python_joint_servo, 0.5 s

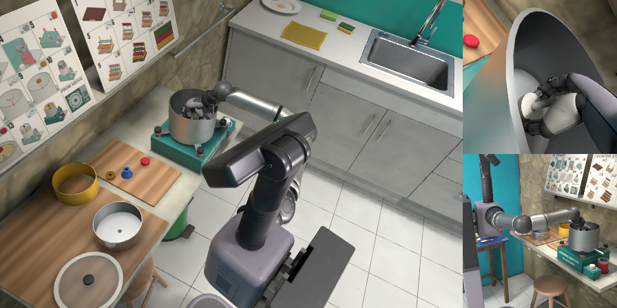R joints 136 78 46 95 -83 -54 3, 523 -361 142, 0 0 -100, 98 19 0, 38, tips 13 13 104, 20 64 105, 6 64 106, -8 36 48. Torso joints 754. Base. Camera -54 388 1020, 31 -60 -74, -79 -60 16
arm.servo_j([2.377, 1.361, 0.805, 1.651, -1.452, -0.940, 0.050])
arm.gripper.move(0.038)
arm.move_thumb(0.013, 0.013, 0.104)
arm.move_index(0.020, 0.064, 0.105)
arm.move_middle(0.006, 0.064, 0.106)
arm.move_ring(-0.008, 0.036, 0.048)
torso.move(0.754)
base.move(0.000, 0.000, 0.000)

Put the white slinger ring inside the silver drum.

arm.servo_j([2.416, 1.329, 0.834, 1.634, -1.425, -1.004, 0.060])
arm.gripper.move(0.048)
arm.move_thumb(0.013, 0.009, 0.104)
arm.move_index(0.020, 0.069, 0.105)
arm.move_middle(0.006, 0.070, 0.106)
arm.move_ring(-0.008, 0.036, 0.051)
